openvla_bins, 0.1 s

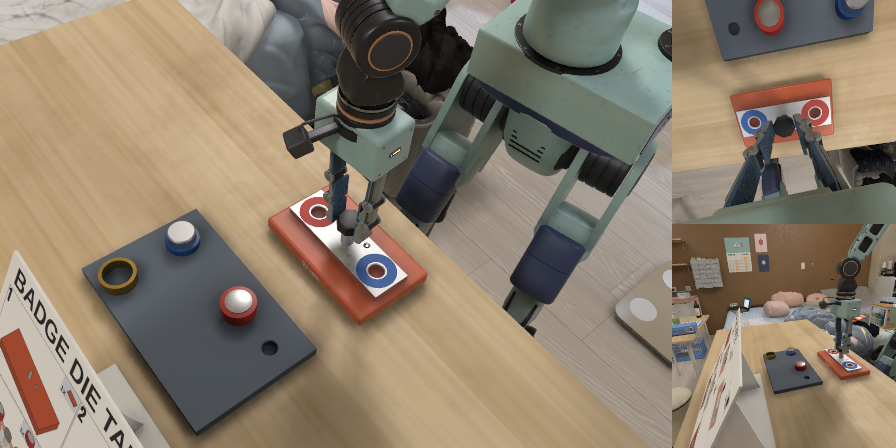R 18 -10 859, -7 62 78, -70 -59 40, 35. Camera 751, 8 -62 -78

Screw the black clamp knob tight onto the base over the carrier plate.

128 128 128 128 128 128 1
